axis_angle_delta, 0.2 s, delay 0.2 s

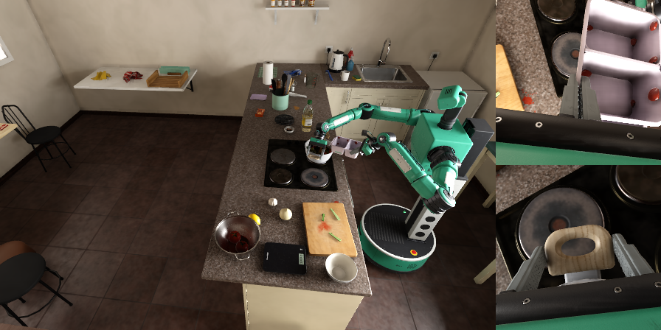R 787 124 125, 14 65 -75, 98 -22 0, 83. L 583 305 333, 64 -27 -72, -30 -95 8, 2. Base. Camera 834 1632 1305, 21 -73 -65, -97 -25 -3

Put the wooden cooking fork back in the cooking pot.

right position: 0.3 -0.1 0.0; rotation: -0.05 0.03 -1.00 1.1; gripper: 7.0
left position: 0.0 0.0 0.0; rotation: -0.79 -0.61 -0.06 0.1; gripper: 0.0
base: 0.0 0.0 0.0
